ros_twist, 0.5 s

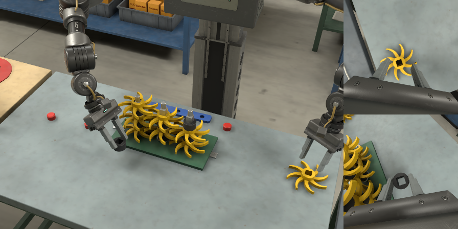R 693 -117 938, 18 59 -79, 96 -29 0, 40. L 559 471 927, 29 -18 -94, -54 -84 0, 57. Base. Camera 1608 386 1932, -72 -25 -65, -34 94 1

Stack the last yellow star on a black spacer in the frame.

right_twist: {linear: {x: -0.102, y: 0.079, z: 0.177}, angular: {x: 0.00, y: 0.01, z: 0.12}}
right_gripper: {position: 0.001}
left_twist: {linear: {x: 0.000, y: 0.000, z: 0.000}, angular: {x: 0.00, y: 0.00, z: 0.00}}
left_gripper: {position: 0.057}
cmd_vel: {linear: {x: 0.000, y: 0.000}, angular: {z: 0.000}}
